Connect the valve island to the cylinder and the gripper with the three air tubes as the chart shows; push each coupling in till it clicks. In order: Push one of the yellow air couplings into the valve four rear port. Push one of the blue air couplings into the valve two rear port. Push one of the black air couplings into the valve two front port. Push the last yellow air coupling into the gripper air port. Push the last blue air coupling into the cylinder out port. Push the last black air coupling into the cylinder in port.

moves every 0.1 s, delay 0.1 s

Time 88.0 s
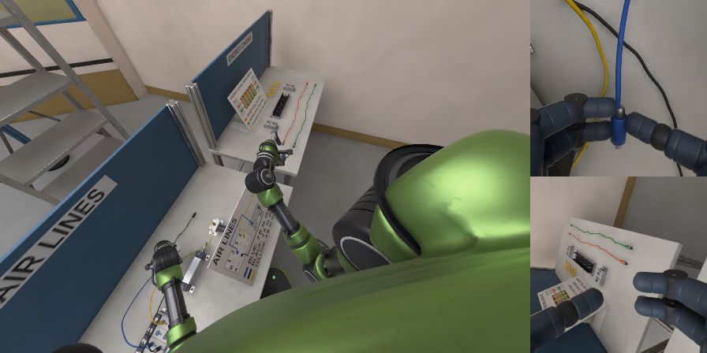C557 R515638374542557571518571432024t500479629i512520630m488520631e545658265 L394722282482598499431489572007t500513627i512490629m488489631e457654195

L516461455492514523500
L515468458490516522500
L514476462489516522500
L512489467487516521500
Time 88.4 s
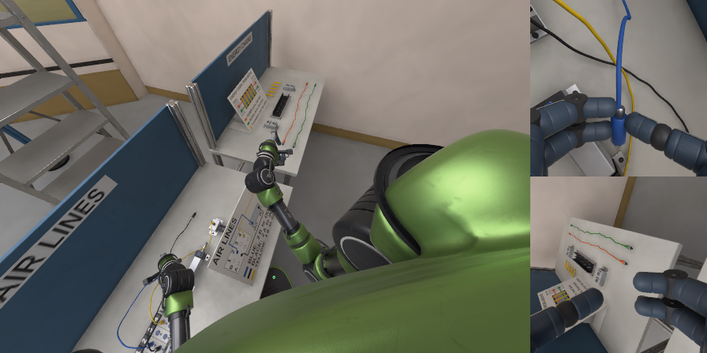C557 R515638375542557571518571432024t500479629i512520630m488520631e545658265 L400708266455589495450479584007t500513627i512490629m488489631e459645173

L510500473486515520500
L507507479486514520500
L504510485486514521500
L502509490486513522500
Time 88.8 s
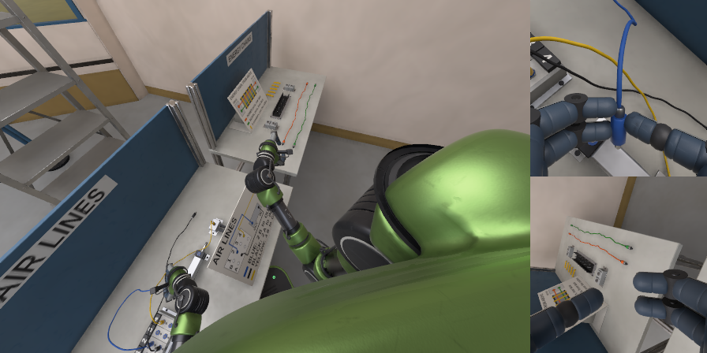C557 R515638375542557571518571432024t500479629i512520630m488520631e545658266 L403706255433574492472484595007t500513627i512490629m488489631e442639162

L502508495487512522500
L503505499488511523500
L505502501489510524500
L508499503490509525500
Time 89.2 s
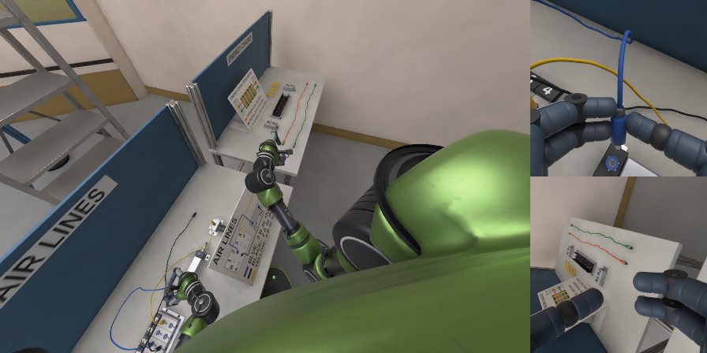C557 R515638375542557571518571432024t500479629i512520630m488520631e546658265 L403708253414551494490495599007t500513627i512490629m488489631e423640168

L510498504492509526500
L513500505494509525500
L514504504496508524500
L512512503498506517500
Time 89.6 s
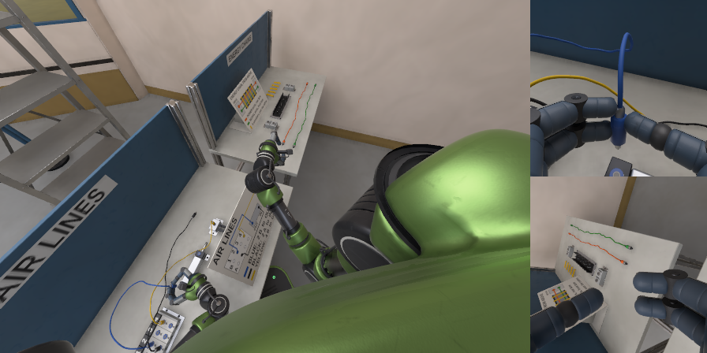C557 R515638375542557571518571432024t500479629i512520630m488520631e545658265 L406707254402522501502505600007t500513627i512490629m488489631e413645183

L508519501500503510500
L504516500
hold
hold
